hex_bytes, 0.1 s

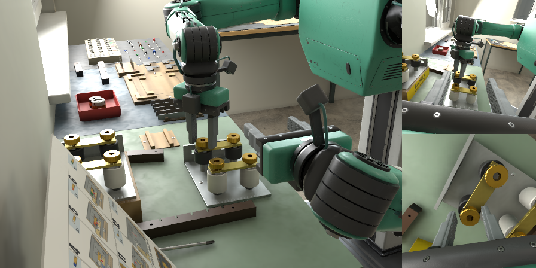R -9 423 885, 1 100 -1, 83 -1 -57, 40. L 96 273 604, -27 5 96, 96 -1 27, 58. Base. Camera 504, -1 42 91, 100 3 0

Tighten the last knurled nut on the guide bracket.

800800800800800800A2480080080080080080077F800800800
